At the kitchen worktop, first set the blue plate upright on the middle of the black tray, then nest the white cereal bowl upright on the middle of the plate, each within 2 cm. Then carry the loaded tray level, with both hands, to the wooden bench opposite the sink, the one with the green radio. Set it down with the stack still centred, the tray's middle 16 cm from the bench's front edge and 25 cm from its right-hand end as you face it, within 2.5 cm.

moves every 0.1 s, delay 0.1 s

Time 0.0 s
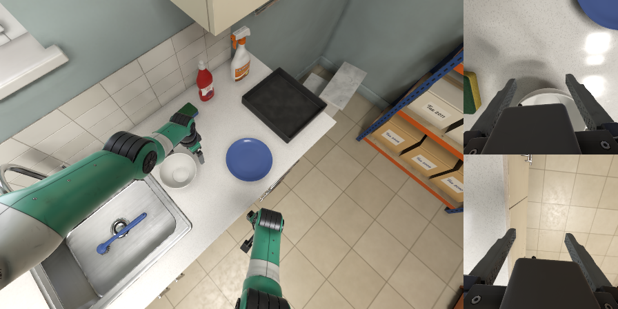C569 R524712261500600500568500427080e513608220 L463712332500600500568500427080e449608291 E547569

hold
E490499
E466496
E432492
E400488
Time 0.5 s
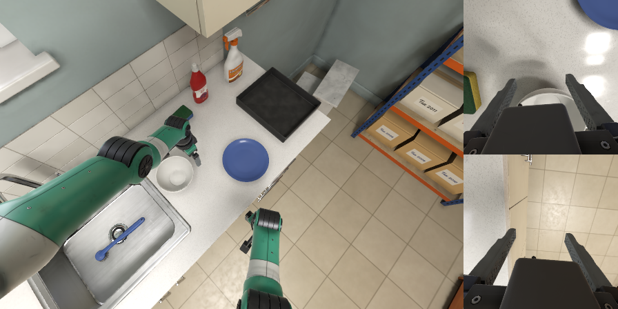C568 R522712263500600500573500432080e514608220 L457712329500600500573500432080e445608288 E543568

E377485
E371484
E381485
E408489
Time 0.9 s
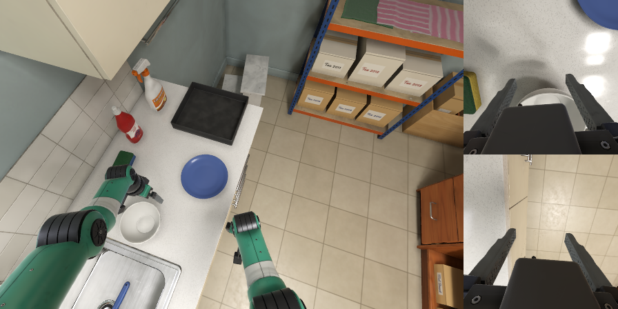C565 R507713269500600500597500475080e520609228 L418713296500600500597500475080e428609254 E515565

E444493
hold
hold
hold
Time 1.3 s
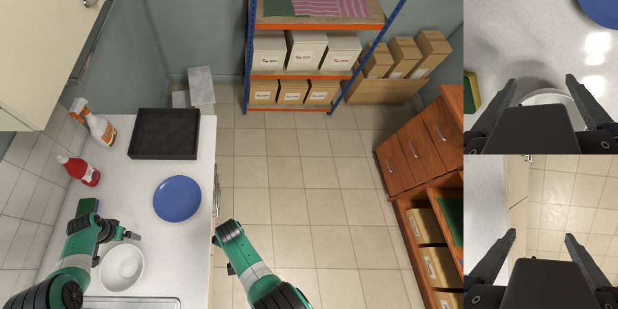C563 R499713269500600500600500500080e521609232 L406714273500600500600500499080e425609235 E500563

hold
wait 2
R498500503501501502500e499496503 L499500503501500501500e498496503
R496501506502502504496e500496504 L497501506503499501500e498497503
R492501511504503507500e508510494 L494501512507498503500e505511490
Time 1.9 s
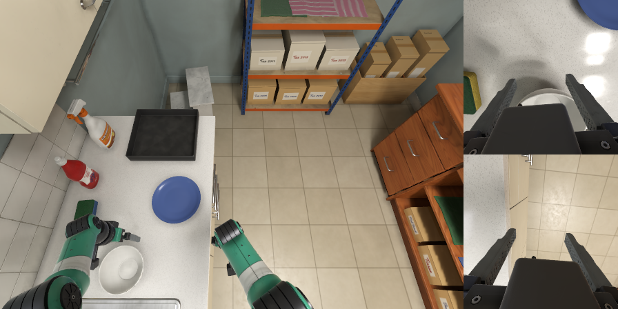C563 R498714269499600500600501500080e521609233 L405714273500600501600500500080e425609234 E500563

R490501513505504510495e515520485 L492500516510497504496e509522480
R488501514507506513500e519524481 L491499519513497505500e513527474
R488500516507507515494e519522483 L489496523516496506493e512524475
R489499515508509517500 L489493523517495506500
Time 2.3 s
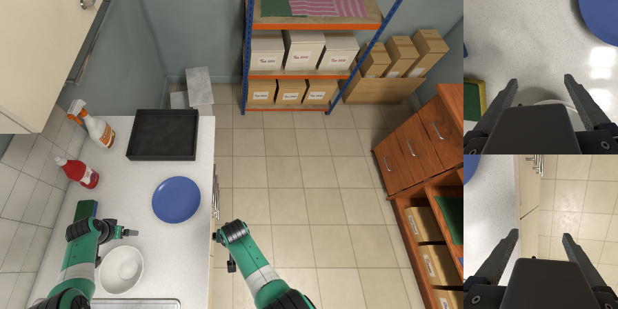C563 R495714274487599507599514494066e525613229 L402714279495599513600505504073e428614229 E500563

R492498512507509518495 L490489520518495506497
R495497507506510518500 L492485517518495506500
R498496504506510518493 L493482514518494505496
R502495498505511518500 L495478512518494505500
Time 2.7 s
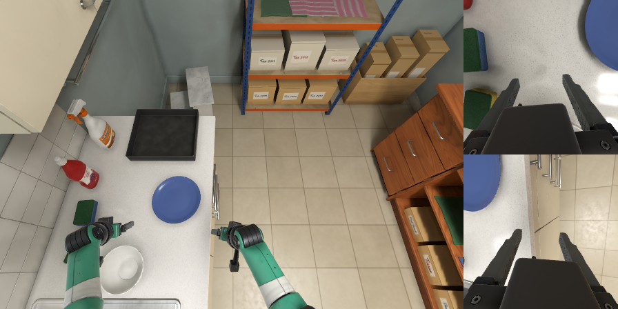C563 R492713278467593518592535485055e533621223 L399709286486593533599511512066e432622219 E500563

R504494494504511518494 L496475508519493504495
R506492489503511518500 L498472505519493503500
R508489487503511517493 L499470502518493502494
R510486484503511517500 L500468501518492500500
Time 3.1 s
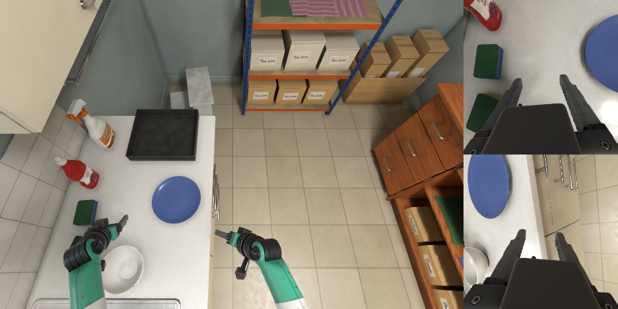C563 R493711276451583527579555475042e541628211 L398700289478583552597511523055e438628208 E500563

R510483483503512517494 L501468500517491498493
R510479483504512518500 L499470503517490496500
R511475485505512517495 L496473507515490494494
R511471488506511516500 L491477514513491493500
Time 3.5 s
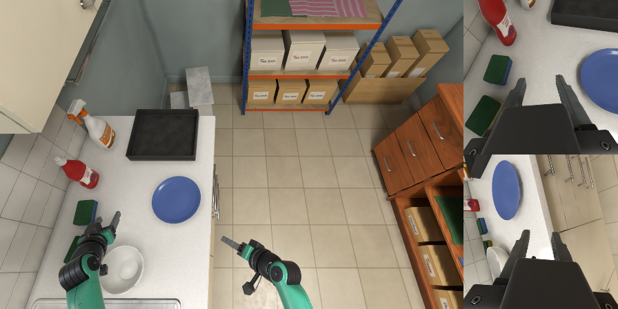C563 R497704270440570539562572467030e548632196 L398689289474571565594502535042e443631198 E500563

R511470491506510514500 L487481520511492493500
R508475493505508511500 L487486520508493494500
R506482496504505507500 L490491516506495496500
R503490498502503504500 L494495510
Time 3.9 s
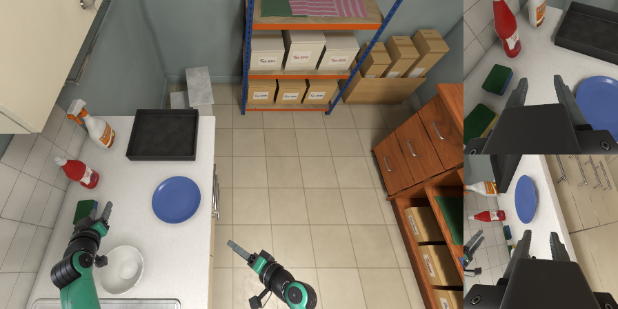C563 R501694266435557550545582466030e551633182 L394683295473565571589490544042e442631200 E500563

L497498504501499499497
L499499501500500500497
L500500500500500500497
L500500500
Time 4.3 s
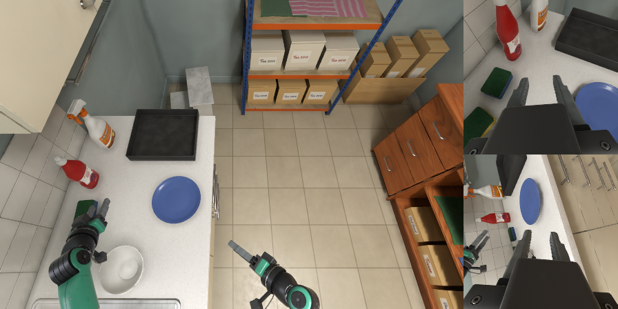C563 R501692266434554552543584466030e552633180 L392682297472564572589488545039e441630202 E500563

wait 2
B500499501
B502496506
B506491513
B510486521
B513480530
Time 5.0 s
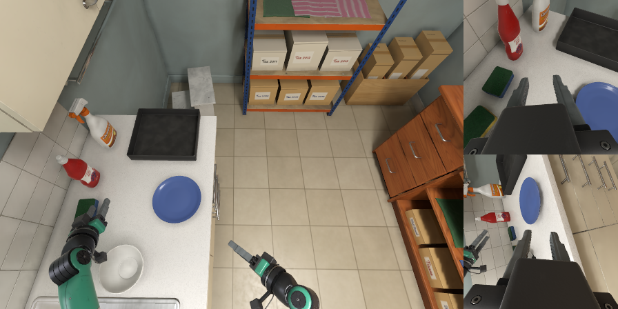C563 R501693266434555552543584466030e552633181 L392682297472564572589488545039e441630202 E500563

B516475538
B519471545
B522466551
B525462557
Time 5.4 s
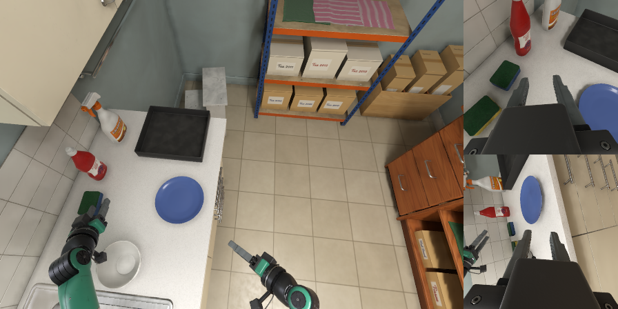C563 R501693266434555552543584466030e552633180 L392682297472564572589488545039e441630202 E500563

B528458563
B531456569
B534453574
B536450578
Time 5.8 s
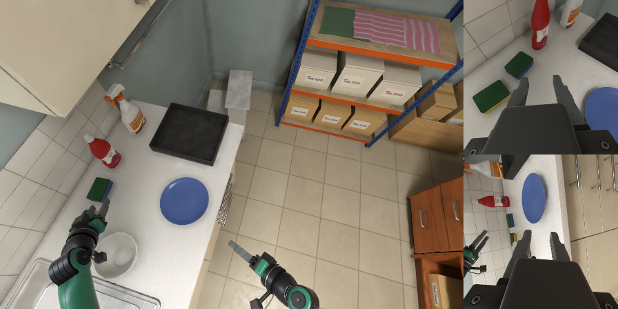C563 R501693266434555552543584466030e552633180 L392682297473564572589488545039e441630202 E500563

B537448581
B538447583
B539446584
B539445586
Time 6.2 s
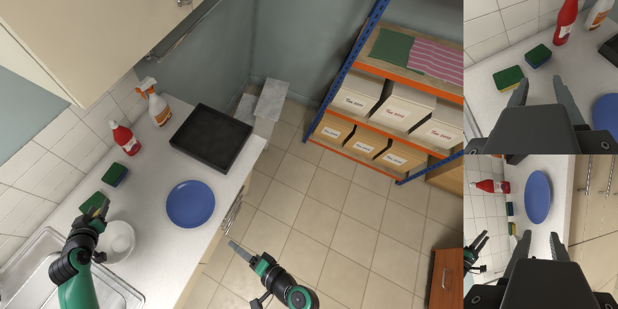C563 R501693266434555552543584466030e552633180 L392682297473564572589488545039e441630202 E500563

B539445586
B539445586
B539446584
B537447582
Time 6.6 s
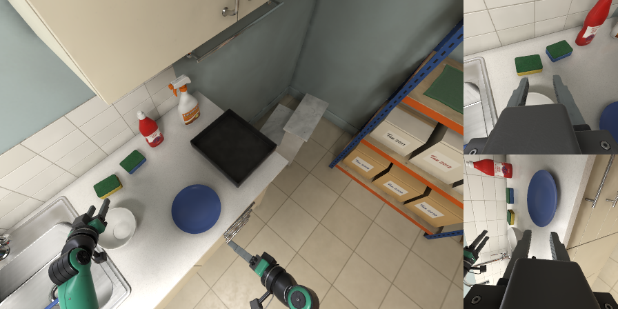C563 R501693266434555552543584466030e552633180 L392682297473564572589488545039e441630202 E500563

B536449579
B534452575
B532455571
B529457566
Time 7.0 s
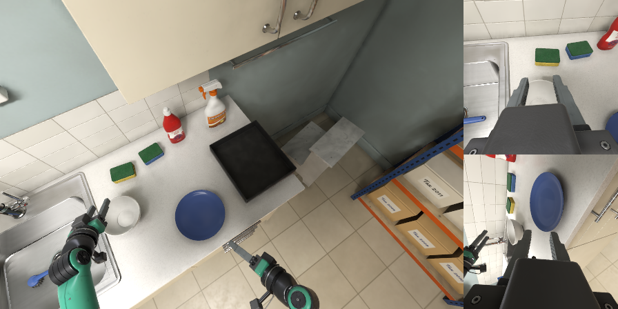C563 R501693266434555552543584466030e551633180 L393682297473564572589488545039e441630202 E500563

B527460561
B524464554
B521469548
B517474541
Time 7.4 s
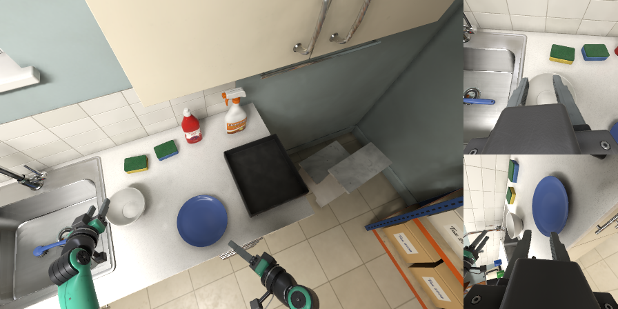C563 R501693266434555552543584466030e551633180 L392682297473564572589488545039e441630201 E500563

B514479533
B511483525
B508488517
B504494509
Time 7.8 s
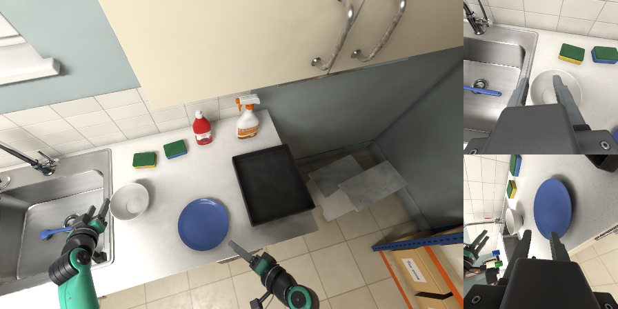C563 R501693266434555552543584466030e551633180 L392682297472564572589488545039e441630202 E500563

hold
hold
hold
hold
